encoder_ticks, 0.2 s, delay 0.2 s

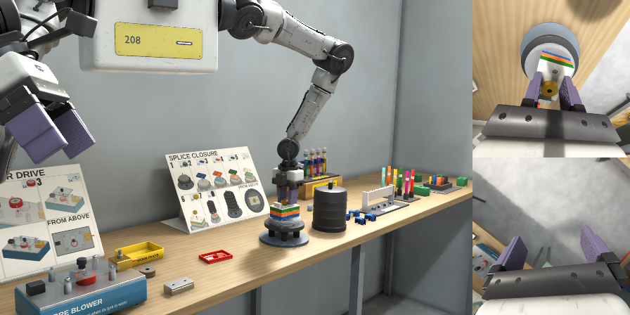R joints 25 21 3 104 50 -104 132, 546 -285 438, 34 46 -82, 88 -46 10, 94. L joints -35 79 -74 100 -47 -27 59, -111 514 140, 0 0 -100, 95 31 0, 33. Torso joints 701. Base. Camera 1092 -363 502, -86 48 -15, 49 87 1
2334,2283,2080,3234,2616,867,3546,94,1648,2951,1205,3184,1508,1739,2718,33,701,0,0,2048

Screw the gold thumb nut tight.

2334,2283,2080,3235,2616,867,3546,94,1538,2934,1320,3189,1510,1738,3330,33,701,0,0,2048
